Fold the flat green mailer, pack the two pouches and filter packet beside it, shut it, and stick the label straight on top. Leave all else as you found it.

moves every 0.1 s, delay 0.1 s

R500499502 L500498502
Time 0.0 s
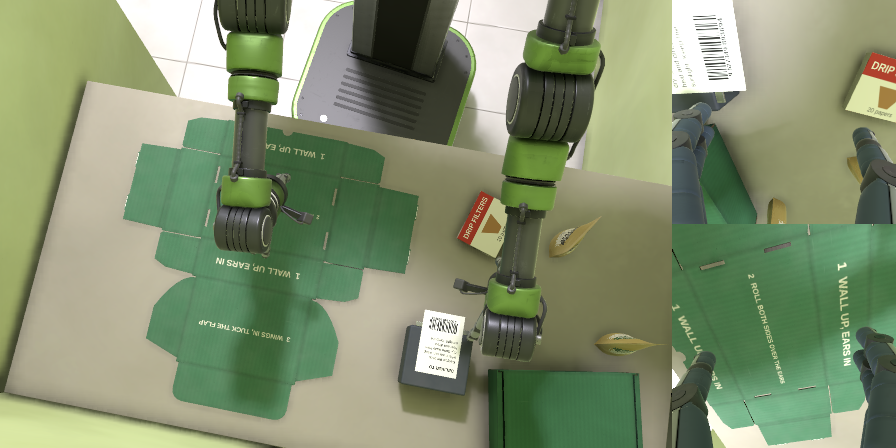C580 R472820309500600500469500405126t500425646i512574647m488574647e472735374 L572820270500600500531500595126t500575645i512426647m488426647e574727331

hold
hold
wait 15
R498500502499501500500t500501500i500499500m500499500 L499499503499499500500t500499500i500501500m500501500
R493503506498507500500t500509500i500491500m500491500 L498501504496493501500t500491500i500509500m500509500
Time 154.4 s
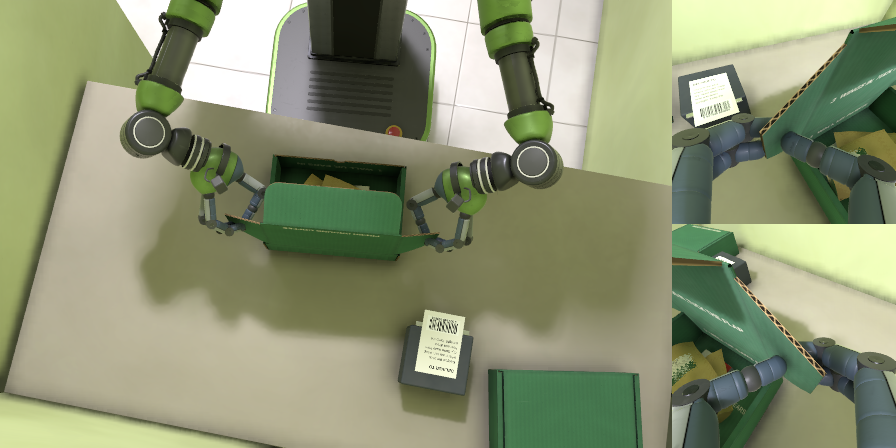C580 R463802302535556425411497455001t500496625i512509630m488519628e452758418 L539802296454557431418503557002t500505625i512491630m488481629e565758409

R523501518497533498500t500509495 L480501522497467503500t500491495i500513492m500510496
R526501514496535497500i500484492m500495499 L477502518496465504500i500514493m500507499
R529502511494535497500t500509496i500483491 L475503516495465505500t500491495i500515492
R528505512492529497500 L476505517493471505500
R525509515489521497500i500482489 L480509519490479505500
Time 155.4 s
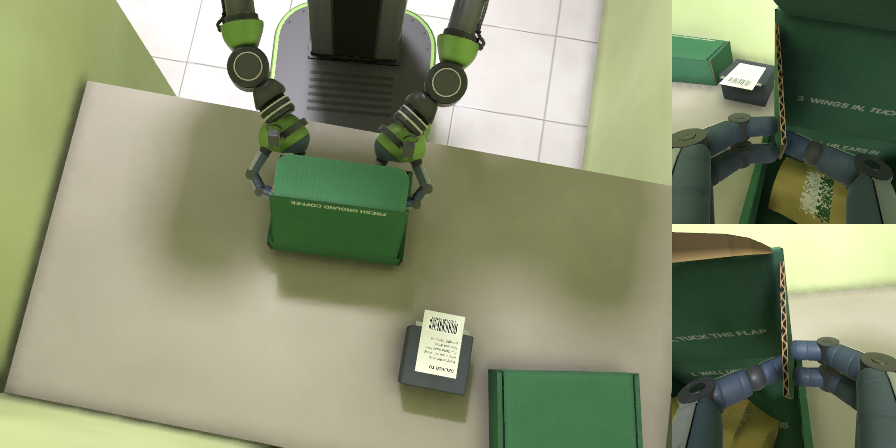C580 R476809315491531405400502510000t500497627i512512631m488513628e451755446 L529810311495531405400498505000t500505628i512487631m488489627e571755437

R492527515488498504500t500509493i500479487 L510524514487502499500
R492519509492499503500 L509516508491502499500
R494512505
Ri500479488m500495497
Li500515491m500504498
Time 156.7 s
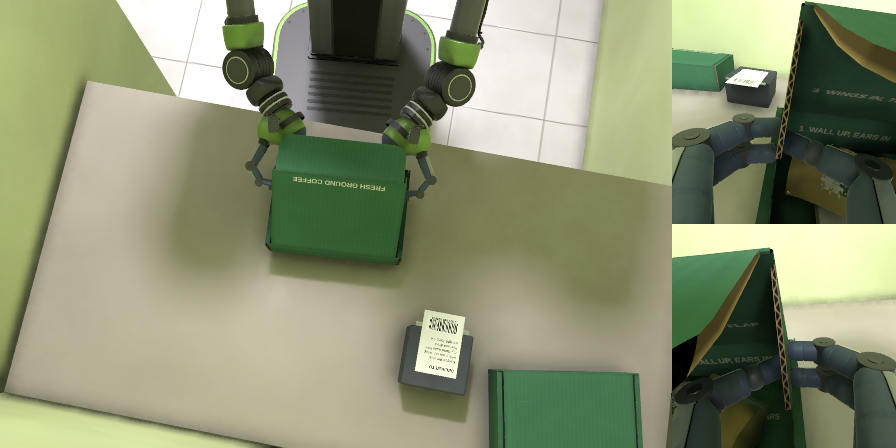C580 R474815319492519402400500508000t500495628i512509631m488511627e452756445 L532816315493519402400499507000t500504628i512491630m488489627e569756436

Rt500499500i500501500m500501500
R500503502500502500500t500497500i500503500m500503500
R501501502t500496499i500504500m500504500
R501499505500502500500t500501499i500499499m500500499
R503495521t500490500i500506499m500507501
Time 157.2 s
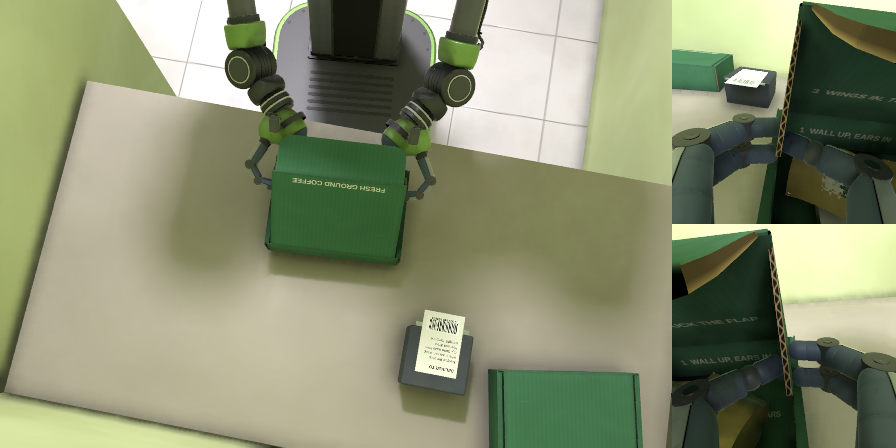C580 R474816320490519402401500510005t500491628i512513631m488514627e451756446 L532816315493519402400499507000t500504628i512491630m488489626e569756436

R505491540t500487501i500508499m500510502
R507489555i500509500m500509503
R507488559t500493501m500504503
R506490552m500499502
R501493538500501501500i500501500 L500500501t500491494m500505497
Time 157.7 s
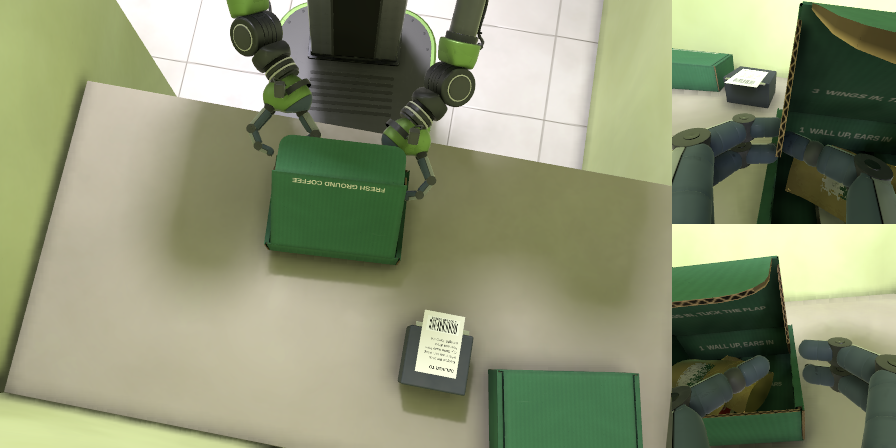C580 R476812339489519403401500511026t500479629i512521631m488522630e442750461 L532816315493519402400499507000t500504628i512491630m488489626e569756436

R482499515501507501500t500499500
R461504493503514501500
R445508478504520501500
R439509472505522501500
R447502472507518499500m500501500
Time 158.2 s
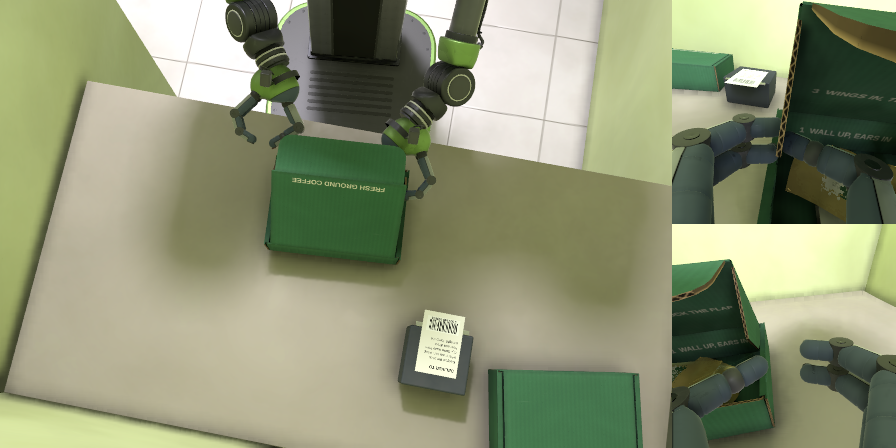C580 R461813338471523407404498529026t500478629i512521631m488520630e447750463 L532816315493519402400499507000t500505628i512491630m488489626e569756437

R458493474508512498500 Lt500489494i500516490m500507496
R469484476509508497500
R480479481509503497500
R489475483509499496500
R495474486510497495500
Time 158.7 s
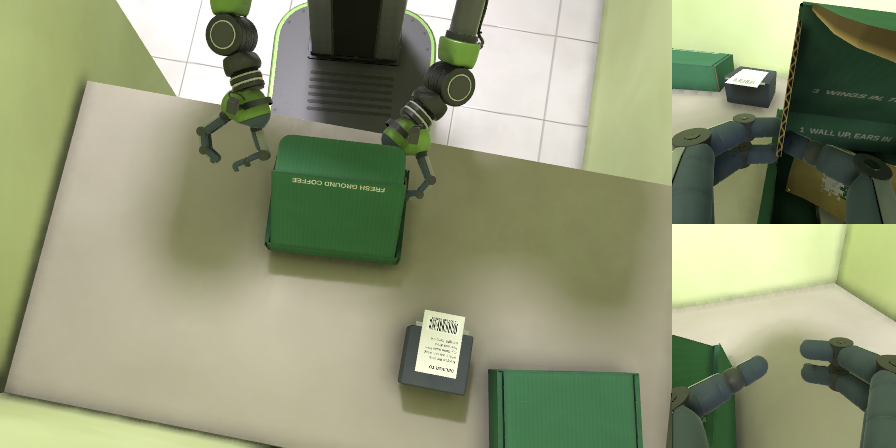C580 R449809329463533413408498538026t500478629i512521631m488521630e455751461 L532816315493519402400499507000t500505628i512491630m488489626e569756437

R498474487510496495500
R499472485511495494500
R502463479515492492500
R508455474520490490500
R522458473523489489500
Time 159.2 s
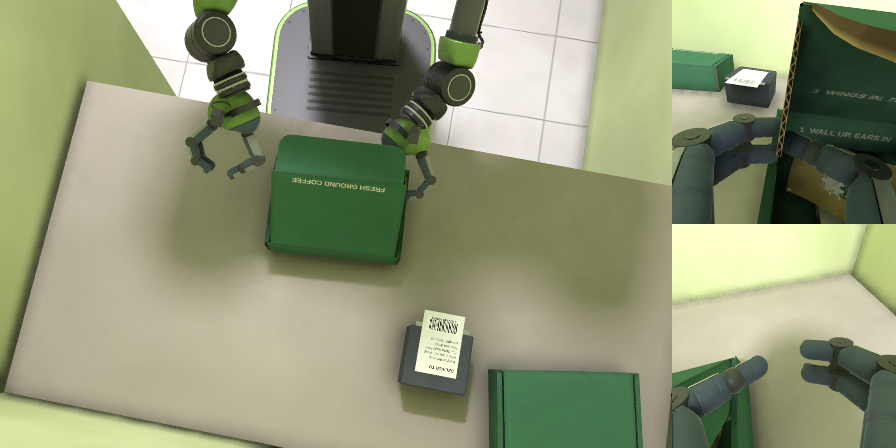C580 R451794320477552418404501528026t500478629i512521631m488521630e459753455 L532816315493519402400499507000t500505628i512491630m488489626e569756437

R537468475525488488500
R552479477525488487500
R561486477525487487500
R564497478525487487500
R564509480524487487500
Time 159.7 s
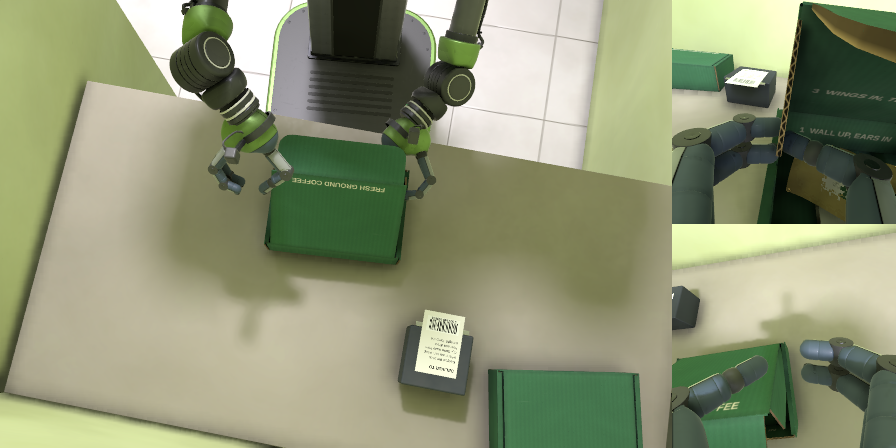C580 R471786311500579439401510513026t500478629i512521631m488521630e455758432 L532816315493519402400499507000t500505628i512491630m488489626e569756437

R561524482524487486500
R555531484522487487500
R538524490516491491500
R520513495
hold
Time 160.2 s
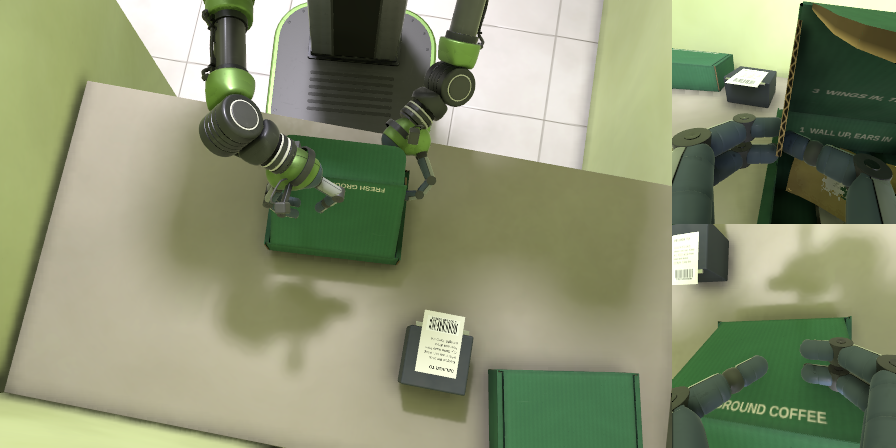C580 R491796305519591463402521503026t500478629i512521631m488521630e456757412 L532816315493519402400499507000t500505628i512491630m488489626e570756437

R502501501501499499500
hold
hold
R500500501
R500504505501500499500
R500508510503500499500 L500501501500501499500t500492496i500513493m500506496
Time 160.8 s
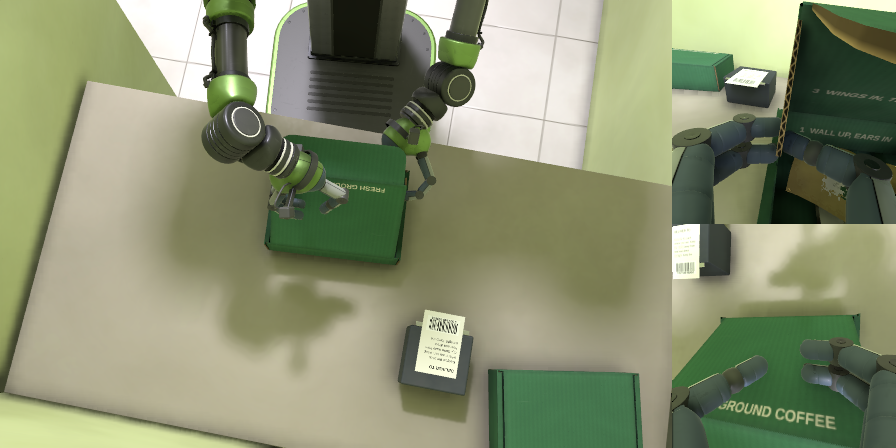C580 R492796306520591465403522502026t500478629i512521631m488521630e456757412 L532816315493519402400499507000t500505628i512491630m488489626e569756437

R500511513505501499500 L500500500500502499500t500497499i500505498m500502499
R500512514506501499500 L501500499t500501500i500499500m500499500
L501499498500502500500t500502500i500498500m500498500
R500505506 L501499497500502500500t500503500i500497500m500497500
L501499497500502500500t500504500i500496500m500496500
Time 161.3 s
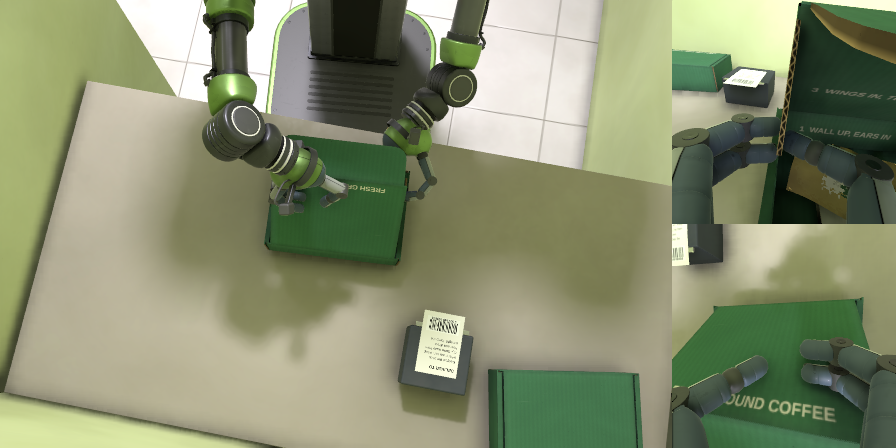C580 R491800310521593470403523505026t500478629i512521631m488521630e455757413 L532816315491519402400500509001t500507629i512489631m488488627e569756436

L501498500500502500500t500509500m500495501
L504494518t500516500i500491500m500489503
Rm500500501 L507491539t500512500m500491503
L508489555m500495503
L508488559m500501501
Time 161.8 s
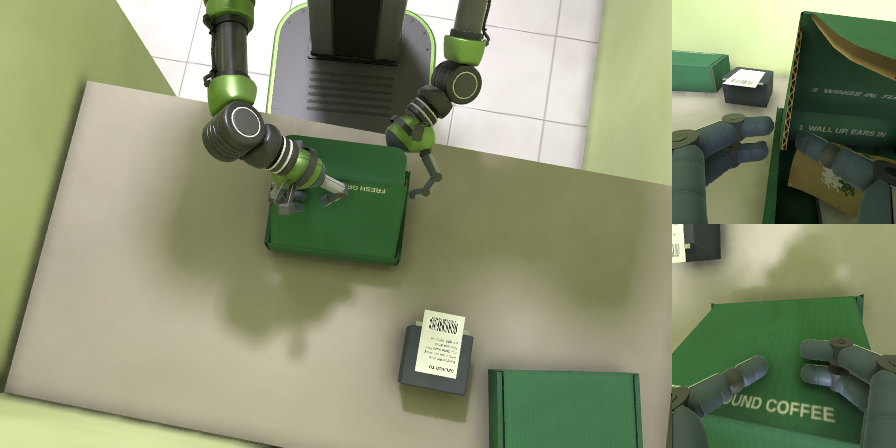C580 R491801310521593471403523505026t500478629i512521631m488521630e455757413 L533815321489520403401500511025t500521629i512481631m488477629e570753445

R501500502500500500500 L508489552m500502501
L509492537499499500500
R500500500 L522498509501493500500
R500500500 L538504481502485499500
L551509462504479498500
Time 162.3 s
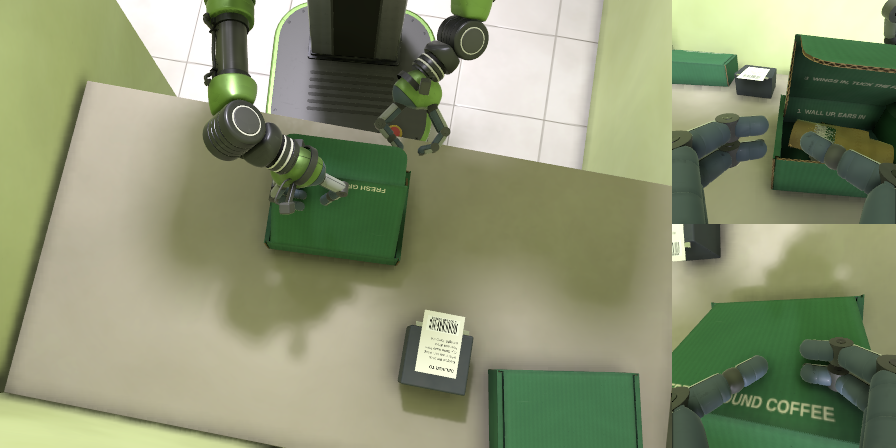C580 R492800310521593471403523505026t500478629i512521631m488521631e455757413 L538812336492520402400500508026t500522629i512479631m488479630e570749456

L554509454505477497500t500505500i500495500m500496500
L546499456506484493500t500511500i500489500m500489500
R500500502 L533485460506492488500
R501503505 L518470466506503482500
R501507509 L506460472507510479500
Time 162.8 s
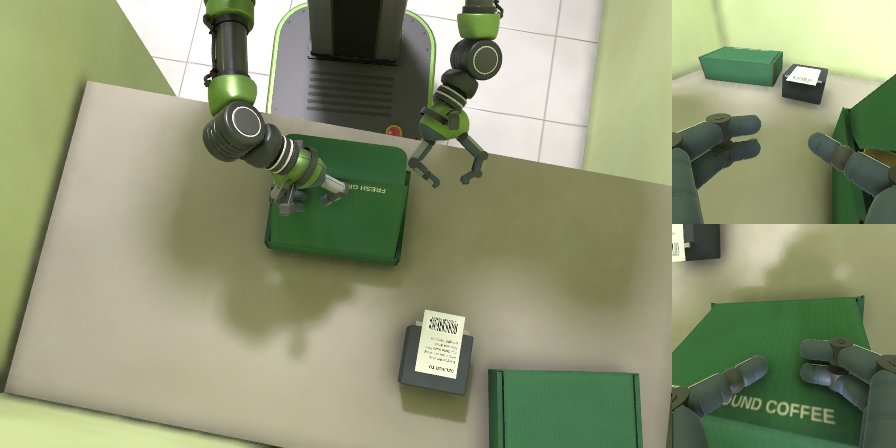C580 R492801310521593471403523505026t500478629i512521631m488521631e455757414 L557812319515526405401510487045t500532629i512470631m488470631e563752448

R501511512 L499454475508515476500
R502514514m500501501 L495451476509518474500
R502516514 L490453483510520472500
R502518514 L483459493511520471500
R502515511 L473468508511521471500
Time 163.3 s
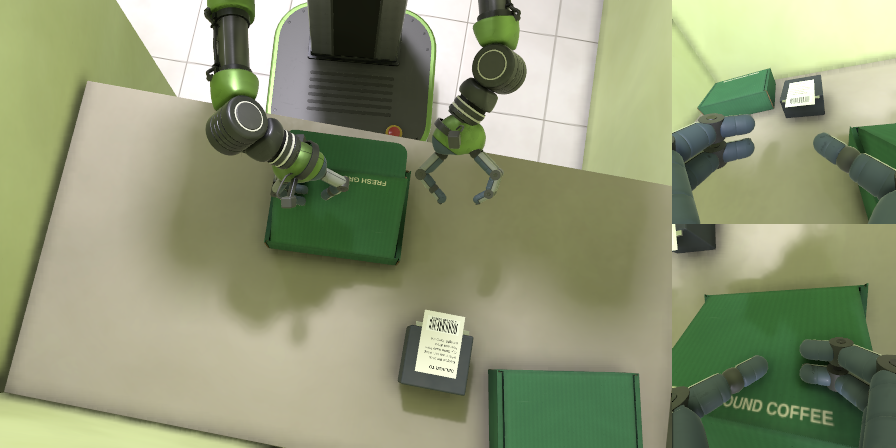C580 R492805314521593471403523505026t500478629i512521631m488520630e455758417 L555795309504533406408539509048t500533629i512468631m488468631e562753444

R501510508m500502501 L464476521510521471500
L457482530510521471500
L454485534510521471500
L455492536510522472500
L458502536509522472500
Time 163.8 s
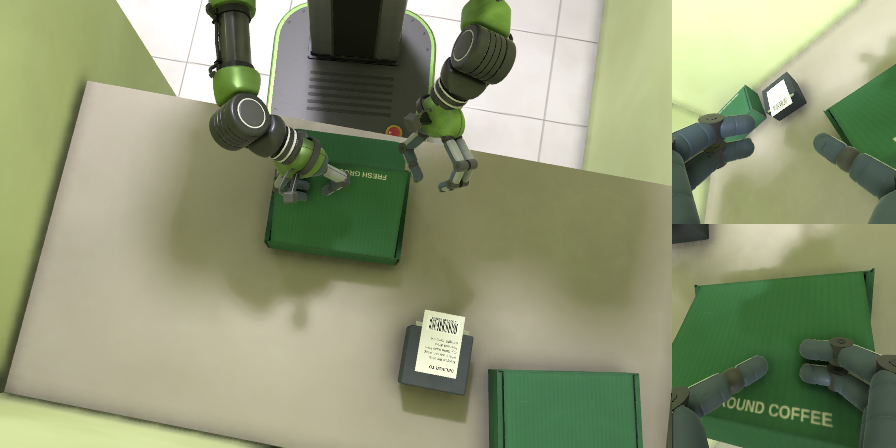C580 R492808317521593471403523505026t500478629i512521631m488520630e455758420 L538785317493550413442568544048t500533629i512468631m488468631e571754441

Rm500503501 L461514536509522472500
L464525536510522472500
Rm500503502 L467532537510522472500
L468535537510522472500
L474529530508517478500
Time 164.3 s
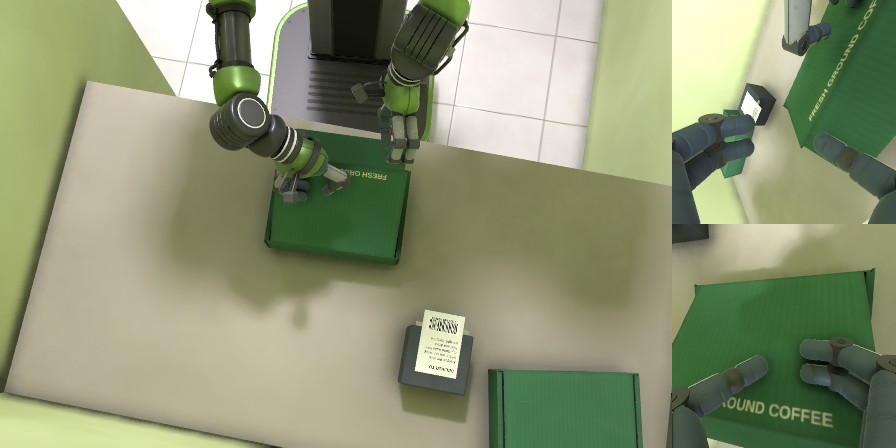C580 R492809317521593471403523505026t500478629i512521631m488520630e455758420 L522793332490565425488575566048t500533629i512468631m488468631e577756433

Rm500503502 L484518519505511486500
hold
L498502504
hold
hold
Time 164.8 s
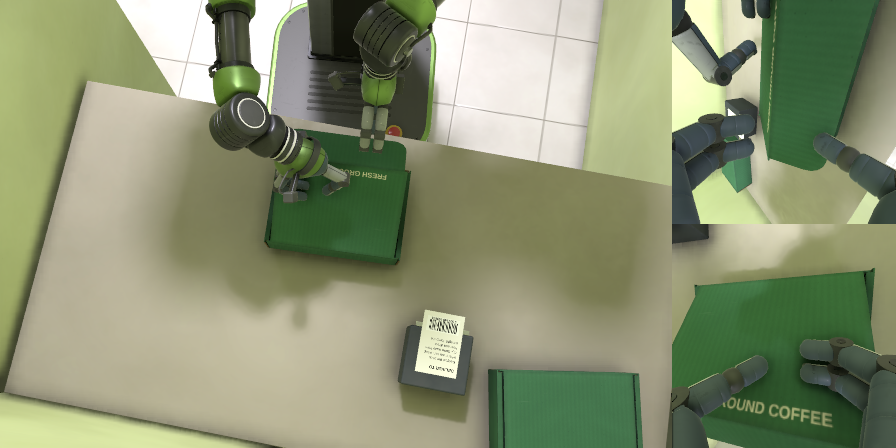C580 R492808317521593471403523505026t500478629i512521631m488521631e455758420 L517799338492571430508571570048t500533629i512468631m488468631e576756429

R500500501500500501500 L499508498
R500500501501501503500 L498516495
R500499501501502504500m500503501 L497523492500501500500
R500498497501502504500 L497523492
R499495480501502504500 L499517495
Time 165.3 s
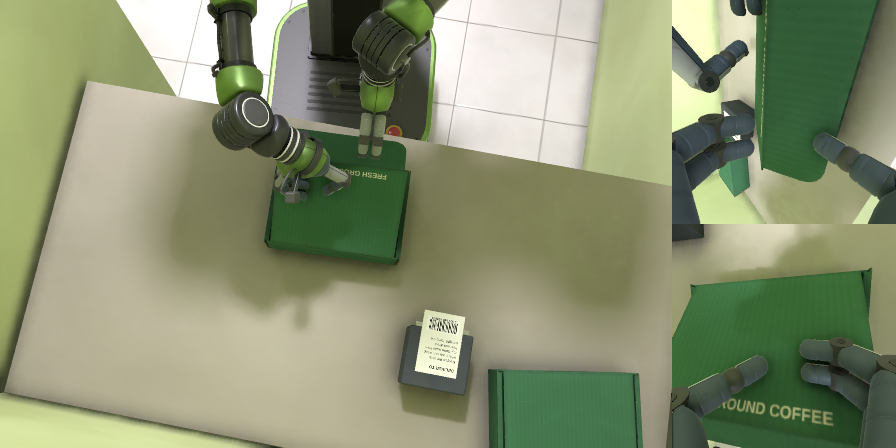C580 R492809317517594472402519506027t500478629i512521631m488522631e455758419 L516805335491571430509571570048t500533629i512468631m488468631e575757428

R498492460501502504500m500501500 L500510498
R499498445503502506500m500498499 L500504499t500500501
R501509438504503508500
R504521437505503511500 L500500500
R508529440505503511500 Lt500501501
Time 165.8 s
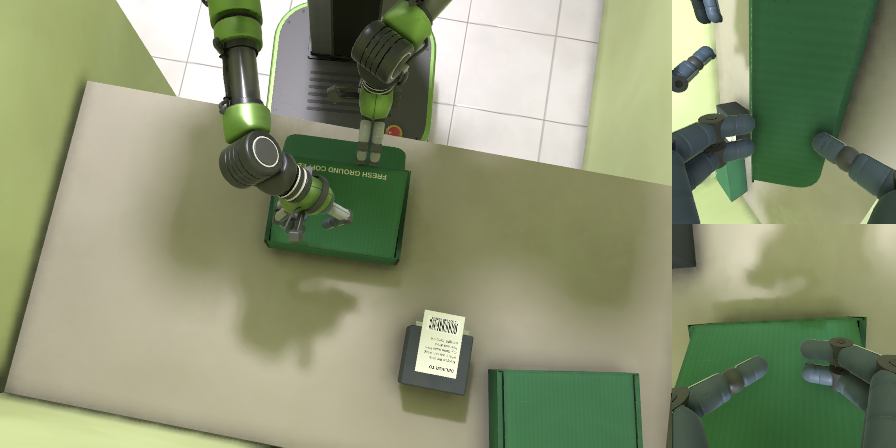C580 R492810299509596475401512510026t500478629i512521631m488522631e457755403 L516808335491571430509570570048t500533629i512468631m488468631e574757428

R514534454505503510500
R520537469504502507500
R526540484504501503500
R528539495503500501500 L499500501
R523531506 L494503498
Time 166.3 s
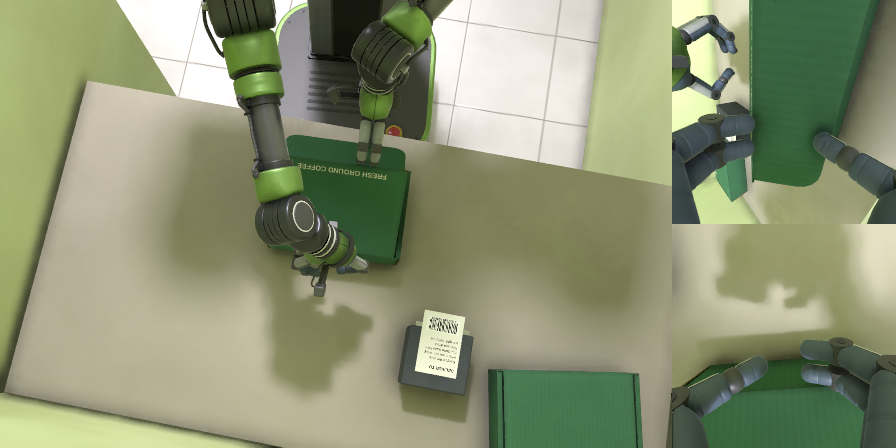C580 R499825283498598482401500513026t500478629i512521631m488521631e464745378 L516808335491571430509571570048t500533630i512468631m488468631e575757428

R516520513 L488506493
R507510513 L486508489501500500500
L486508486503500500500
L490509483508500499500t500500499
R501502504 L492510480512501498500
